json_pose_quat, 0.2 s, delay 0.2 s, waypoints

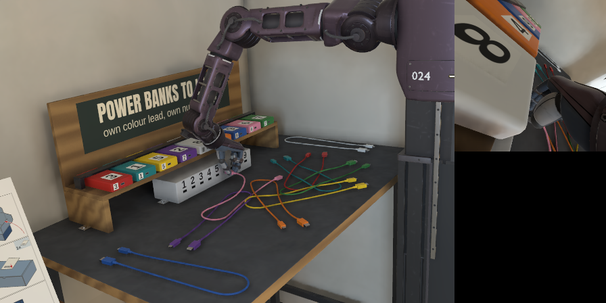R 75 -557 873, -8 2 -100, -97 22 8, 7, tips 13 30 103, 18 51 105, 7 48 104, -8 36 47, -18 35 43. Base. Camera 1119 243 1322, -76 -59 -29, -59 80 -9
{"arm": {"position": [0.075, -0.557, 0.873], "rotation": [0.028, 0.625, -0.780, -0.032], "gripper": 0.007, "thumb": [0.013, 0.030, 0.103], "index": [0.018, 0.051, 0.105], "middle": [0.007, 0.048, 0.104], "ring": [-0.008, 0.036, 0.047], "little": [-0.018, 0.035, 0.043]}, "base": [0.000, 0.000, 0.000]}

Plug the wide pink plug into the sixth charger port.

{"arm": {"position": [0.079, -0.566, 0.875], "rotation": [0.032, 0.626, -0.778, -0.030], "gripper": 0.000, "thumb": [0.019, 0.062, 0.085], "index": [0.016, 0.028, 0.094], "middle": [0.004, 0.033, 0.096]}}
